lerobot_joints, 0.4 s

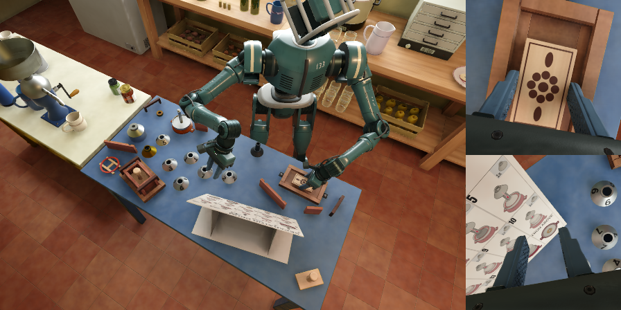R joints 71 52 -50 98 -126 113 80, 523 -369 272, 26 -31 -91, -77 -63 0, 36. L joints 52 25 -65 86 -105 84 -69, 447 44 35, -16 -34 -93, -86 50 -4, 57. Torso joints 416. Base. Camera 1003 -294 1152, -53 0 -85, 0 100 0
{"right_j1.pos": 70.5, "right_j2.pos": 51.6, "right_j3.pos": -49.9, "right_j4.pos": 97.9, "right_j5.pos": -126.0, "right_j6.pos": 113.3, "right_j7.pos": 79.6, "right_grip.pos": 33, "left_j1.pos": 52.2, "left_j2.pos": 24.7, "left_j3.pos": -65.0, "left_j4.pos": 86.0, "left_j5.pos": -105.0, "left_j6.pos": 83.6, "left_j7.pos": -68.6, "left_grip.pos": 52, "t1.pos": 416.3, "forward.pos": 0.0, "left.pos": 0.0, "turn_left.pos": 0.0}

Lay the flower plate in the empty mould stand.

{"right_j1.pos": 70.5, "right_j2.pos": 51.6, "right_j3.pos": -49.9, "right_j4.pos": 97.9, "right_j5.pos": -126.0, "right_j6.pos": 113.3, "right_j7.pos": 79.6, "right_grip.pos": 33, "left_j1.pos": 52.4, "left_j2.pos": 23.8, "left_j3.pos": -64.8, "left_j4.pos": 83.3, "left_j5.pos": -103.2, "left_j6.pos": 84.4, "left_j7.pos": -69.9, "left_grip.pos": 46, "t1.pos": 416.3, "forward.pos": -0.3, "left.pos": -0.1, "turn_left.pos": 0.0}
